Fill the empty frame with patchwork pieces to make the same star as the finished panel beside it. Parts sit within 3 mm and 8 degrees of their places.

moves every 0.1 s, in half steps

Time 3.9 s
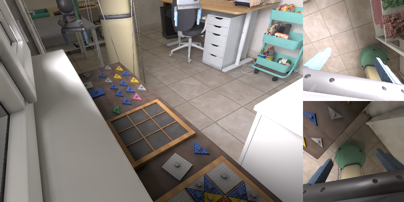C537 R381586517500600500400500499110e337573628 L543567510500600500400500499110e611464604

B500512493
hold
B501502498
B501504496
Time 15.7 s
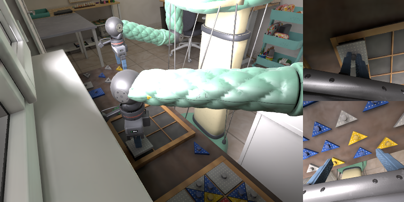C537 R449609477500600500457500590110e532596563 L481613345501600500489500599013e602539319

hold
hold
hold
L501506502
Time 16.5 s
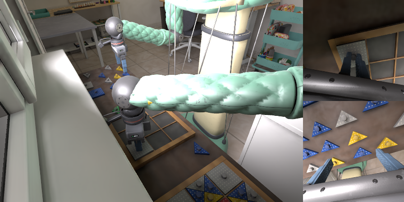C537 R449609477500600500457500590110e532596563 L481617345501600500489500599013e602540320

L501508502
hold
hold
hold
L499498502500500500510
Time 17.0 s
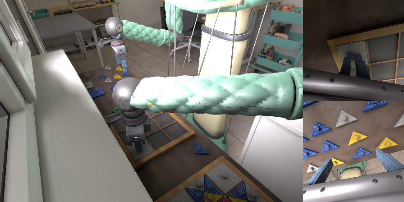C537 R449609477500600500457500590110e532596563 L481619345501600500489500599013e602541320

L499498502500500500507
hold
L501496502
hold
L501494502
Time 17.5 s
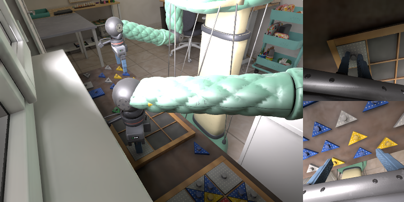C537 R449609477500600500457500590110e532596563 L481619345501600500489500599020e602541320

L501490502
L501484502
L510474503
L525464501
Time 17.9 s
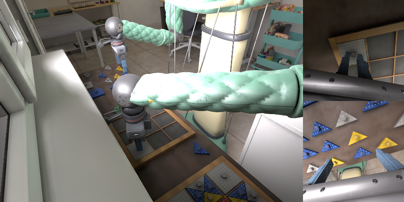C537 R449609477500600500457500590110e532596563 L482615345501600500489500599020e603540319

L552462501500496500509
L583466502499494502500
L613476500499494502500
L629490501500494500500
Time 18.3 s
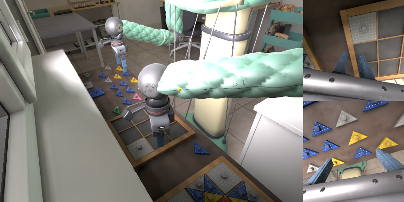C537 R449609477500600500457500590110e532596563 L501609344500600500485500599029e616524315

L629508502500492500500
L625520501500492500500
L612524502
L585522500500496500500
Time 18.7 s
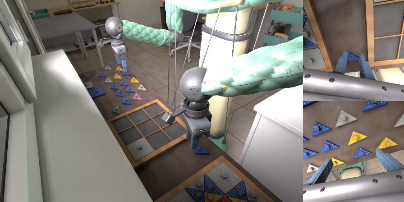C537 R449609477500600500457500590110e532596562 L526614344500600499481500598029e629499309

L551516503
L526508504
L508502502
hold
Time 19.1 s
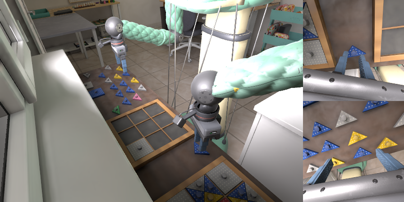C537 R449609477500600500457500590110e532596562 L531616344499600500480500598029e630493308

hold
hold
L499506504
L499514504
L499520504
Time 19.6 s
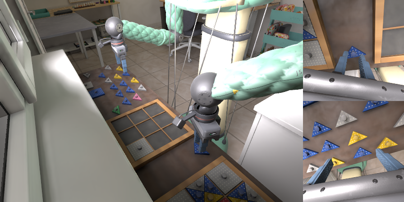C537 R449609477500600500457500590110e532596563 L530618344500600500480500598029e630495309

L501518502501498498500
L501514502
L499506502500500500500
L499502504
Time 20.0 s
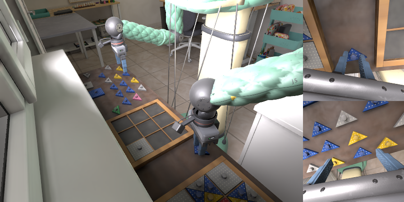C537 R449609477500600500457500590110e532596563 L530622344500600500479500598029e631499310

hold
hold
L502496501500500500472
hold
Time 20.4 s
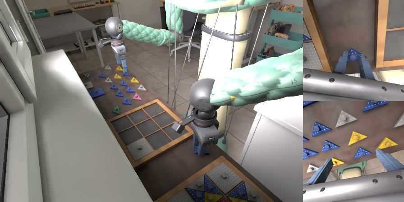C537 R449609477500600500457500590110e532596563 L530622344500600500480500598020e631499310

hold
hold
hold
hold
L501484502
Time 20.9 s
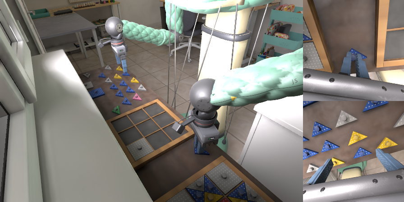C537 R449609477500600500457500590110e532596563 L530621344500600500480500598013e631499310

L499468504
L485452508500502500500
L468444516500504500500
L437448529500506500500
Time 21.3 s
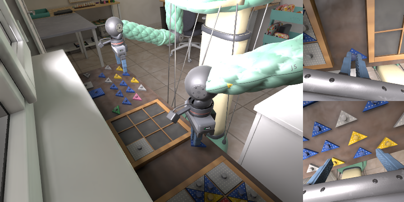C537 R449609477500600500457500590110e532596563 L526612346500600500482500598013e629496309

L412462543500508500500
L399488547500510500500
L399508545500512500500
L423518536
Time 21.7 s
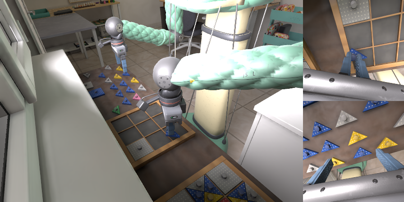C537 R449609477500600500457500590110e532596562 L505611355501600501489499599013e622521315

L453516524500504500500
L480510513
L496504505
hold
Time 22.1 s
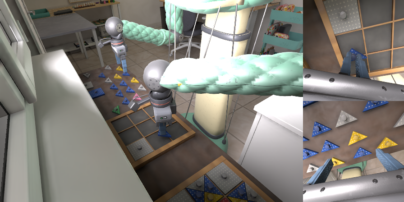C537 R449609477500600500457500590110e532596563 L501613357501600501490499599013e617530318

hold
L499498502
hold
hold
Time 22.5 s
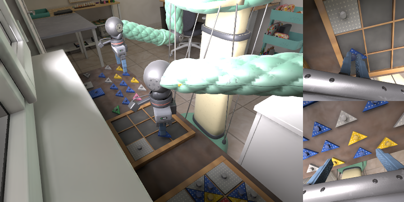C537 R449609477500600500457500590110e532596562 L501613357501600501490499599013e617530318

hold
L503506503
L503516503
L501520502498500501500
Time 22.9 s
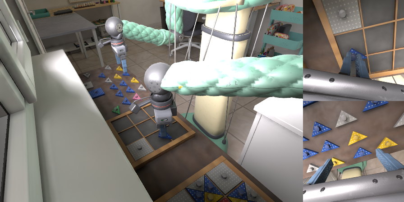C537 R449609477500600500457500590110e532596562 L501616357501600501490499599013e617531319

L499516502
L501510502
L503506503
L501502502
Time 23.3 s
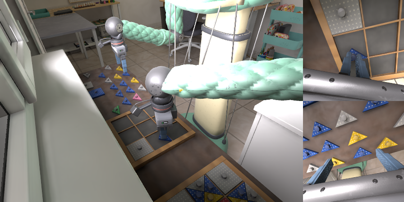C537 R449609477500600500457500590110e532596562 L501618357500600500490500599013e617532320

L501502502
hold
hold
L501498502500500500510
L501498502500500500507
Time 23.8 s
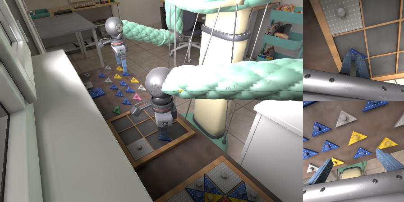C537 R449609477500600500457500590110e532596562 L501619357500600500490500599013e617533320

hold
hold
hold
L501496502
L501494502
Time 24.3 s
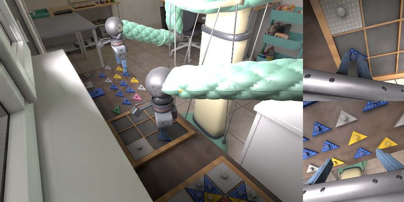C537 R449609477500600500457500590110e532596562 L502619358500600500490500599020e617533320

L501486502
L502478501
L510468488
L521462473500502500509
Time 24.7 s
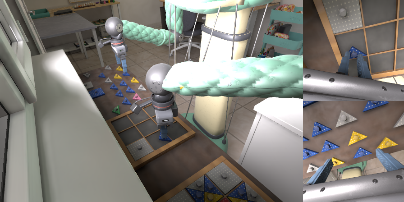C537 R449609477500600500457500590110e532596562 L502615357500600500490500599020e618530318

L541462445
L562466422
L574474403500502500500
L579482396
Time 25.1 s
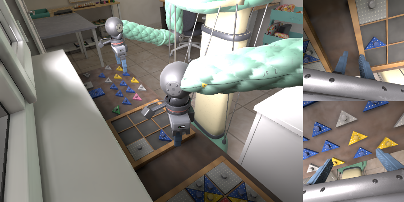C537 R449609477500600500457500590110e532596562 L514609341500600500491500600029e625506310

L582488393500502500500
L582488391500502500500
L580490392500502500500
L582492391500502500500
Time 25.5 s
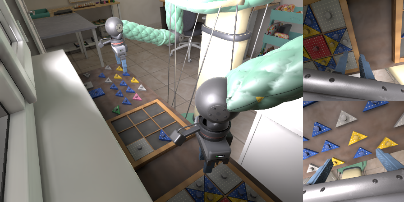C537 R449609477500600500457500590110e532596563 L530607317500600500493500600029e625471303

L581496395500502500500
L582498393498502499500
L582500391498502499500
L584502393500502500500
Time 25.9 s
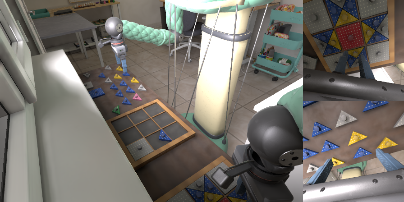C537 R449609477500600500457500590110e532596563 L547607294500600500494500600029e620450301

L582508391500502500500
L582514393498502499500
L578522398498502499500
L574526403
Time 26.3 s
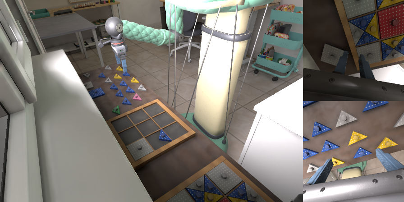C537 R449609477500600500457500590110e532596563 L563611271500600500496500600029e620446301

L560526424500502500500
L542520450
L522512473
L508504494498502499500
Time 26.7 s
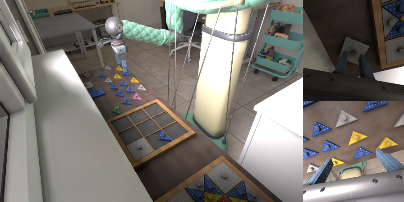C537 R449609477500600500457500590110e532596563 L573616258499600501497499600029e622452302

hold
hold
L499496502
hold
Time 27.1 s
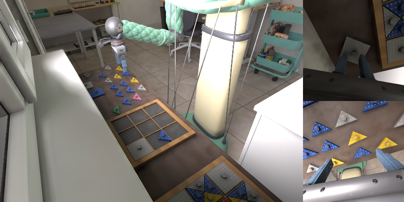C537 R449609477500600500457500590110e532596563 L573616258500600500497500600029e622453302

hold
hold
L501504504
L500514506
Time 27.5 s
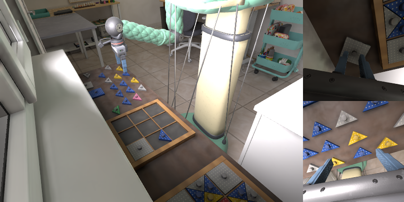C537 R449609477500600500457500590110e532596563 L573617258500600500497500600029e623453302

L500518506
L501518504
L501512502
L501506502
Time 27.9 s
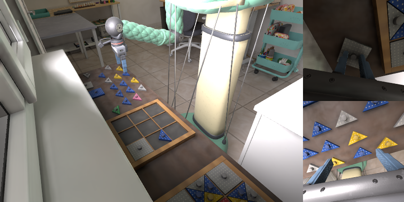C537 R449609477500600500457500590110e532596563 L573621258500600500497500600029e624458302

L499500502
hold
hold
L501496502500500500472
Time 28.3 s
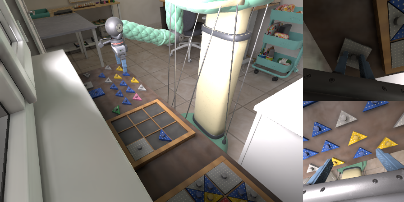C537 R449609477500600500457500590110e532596563 L573622258500600500497500600029e624459302

hold
hold
hold
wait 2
L499484504
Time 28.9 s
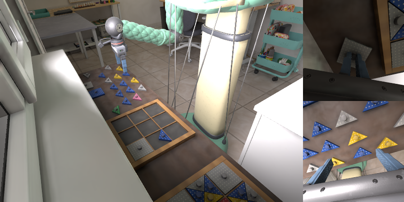C537 R449609477500600500457500590110e532596563 L573622258500600500497500600013e624459302

L498468506
R501498502 L494450515500498500500
L485440529500494500500
L470442558500490500500
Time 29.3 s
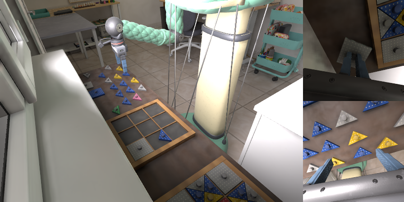C537 R449609477500600500457500590110e532596563 L572615260500600500496500600013e621449302

L455452583500486500500e472452496
L443466600500482500500e476472495
L441480608500480500500e490494497
L438488611502478501500e501514498
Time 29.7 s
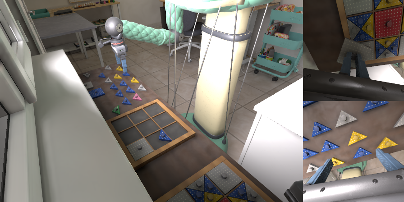C537 R449609477500600500457500590110e532595563 L560606280500600499483501599013e616440301

L439490609502478501500
L438490613500480500500
L439492609500480500500
L438496613502480501500
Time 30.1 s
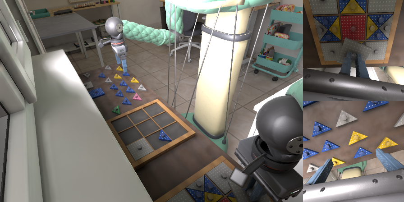C537 R449609477500600500457500590110e532596563 L547605303500600500469500595013e619446301

L438496611502480501500
L439498609500480500500
L439500609500480500500
L441504610499480502500
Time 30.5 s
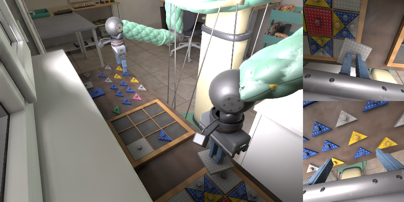C537 R449609477500600500457500590110e532596563 L534605326500600500455500589013e625466302

L441506610499480502500
L438510611500480500500
L439516609500480500500
L440520605500480500500
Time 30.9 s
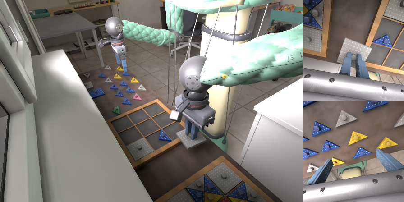C537 R449609477500600500457500590110e532596563 L522608349500600500442500582013e628500309

L448522593500482500500
L463520570500488500500
L476516545499492502500
L490510520
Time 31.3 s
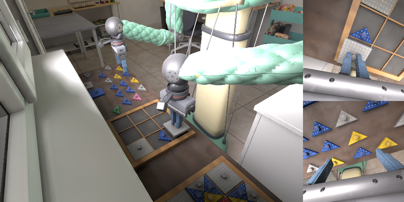C537 R449609477500600500457500590110e532596563 L513612364500600500434500576013e625524318

hold
hold
hold
hold
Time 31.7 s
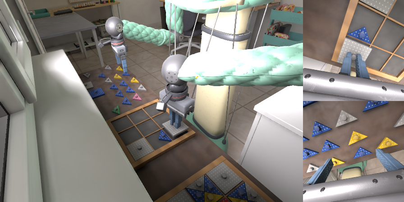C537 R449609477500600500457500590110e532596562 L513613365499600500434500575013e625525319

L501508502
L501518502
L501520502
L499516502
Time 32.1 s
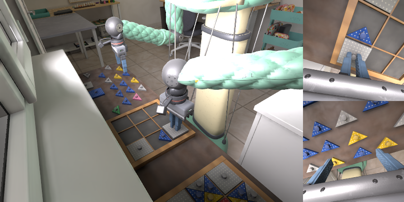C537 R449609477500600500457500590110e532596562 L513617365499600500434500575013e625526320

L499512502
L501508502
L501502502
L501500502
hold
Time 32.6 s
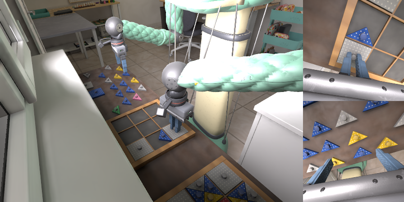C537 R449609477500600500457500590110e532596562 L513619365499600500434500575013e625528320

hold
L501498502
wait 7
R502498494501492498460 L501498502500500500510
R502498486501482496460e434498526 L501498502500500500507
R503498482504474495460e372488567 L499498502
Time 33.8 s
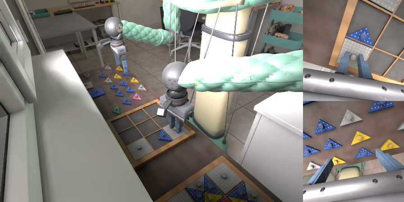C537 R450609475502600501449500586098e527596565 L513619365499600500434500575020e625528320

R503498484504472493460e349478574
R503498484504472493460e361474553
R503498482504470493460e380474531 L501496502
R507500475507462492500e368470517 L504492501
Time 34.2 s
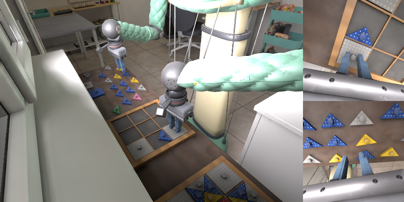C537 R450609471505600506432499573028e499591577 L513619365500600500434500575020e625528320

R508502465509448490500e341460503 L502484501
R506506458512438489500e332452484 L503474497
R503514455515432490500e339448461 L508460488500502500500
R502522457515434490500e363450447 L521452473500504500509
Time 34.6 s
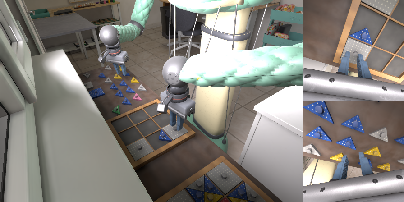C537 R451612461506598519407499536028e466581575 L514613362500600500435500576020e626523318

R503522468512448493500e393458452 L539450447500508500500
R504518478507466496500e421466464 L553452428500512500500
R503510490504482499500e448474478 L560460416500512500500
R501504498e470482489 L561468412500512500500
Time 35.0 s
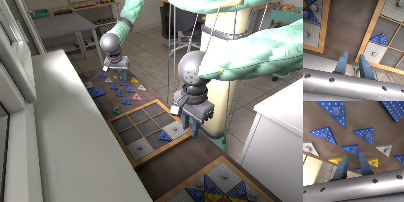C537 R451615457503596526401499514028e449574569 L525604346500600500441500581029e629495308

Re485492495 L562472410500512500500
L560472411500512500500
L563470406498514499500e464340481
L566470403498514499500
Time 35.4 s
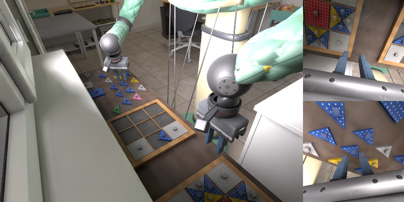C537 R451616457504597526401500515028e447573569 L537599327500600500449500586029e622458302

L565470407500514500500
L560472416501512498500
L546478436501508498500
L531486459500506500500
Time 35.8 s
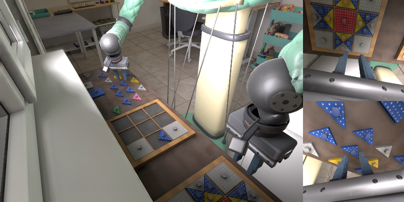C537 R451616457504597526401500515028e447573569 L548594310500600500456500590029e616434302

L516492482
hold
hold
hold
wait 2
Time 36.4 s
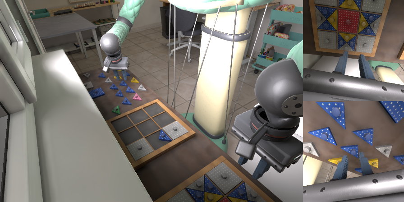C537 R451616457504597526401500515028e447573569 L549594308500600500457500590029e615431303

R501498504
R501496504 L501498504
R501496504
hold
hold
